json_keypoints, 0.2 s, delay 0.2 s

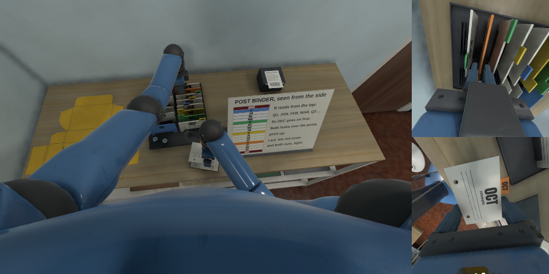R 348 -16 96, -1 1 -100, 99 -17 -1, 89. L 687 125 102, 5 1 -100, -99 -15 -5, 16. Base. Head 0 66. Camera 89 -1 855, 41 0 -91, 0 -100 0
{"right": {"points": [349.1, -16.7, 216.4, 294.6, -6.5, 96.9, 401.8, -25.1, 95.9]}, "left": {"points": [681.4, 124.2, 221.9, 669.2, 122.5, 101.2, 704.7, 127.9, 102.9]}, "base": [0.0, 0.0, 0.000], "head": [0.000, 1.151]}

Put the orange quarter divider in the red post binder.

{"right": {"points": [348.1, -18.4, 205.8, 298.0, -9.3, 86.3, 395.6, -26.3, 85.2]}, "left": {"points": [678.6, 123.5, 207.5, 674.3, 123.0, 87.1, 694.0, 126.0, 88.1]}}
